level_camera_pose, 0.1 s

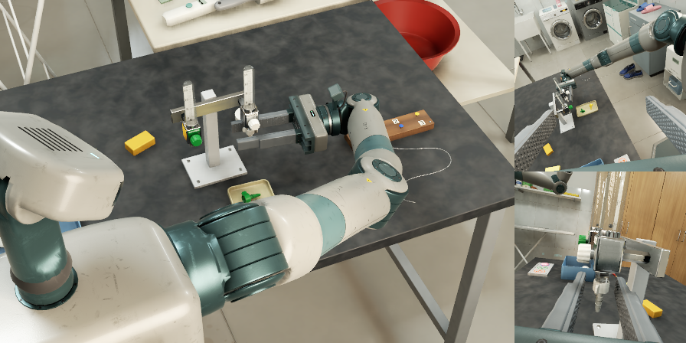R -47 1190 1253, -97 0 -23, -23 0 97, 42. L -475 744 917, 84 52 17, 13 11 -99, 128. Camera 1329, -1 72 70, 100 1 0
R488797563403500477477500597042 L381686479584552517513511401128

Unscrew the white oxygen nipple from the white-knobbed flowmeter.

R488797563403500477477500597002 L381686479584551517513511401128
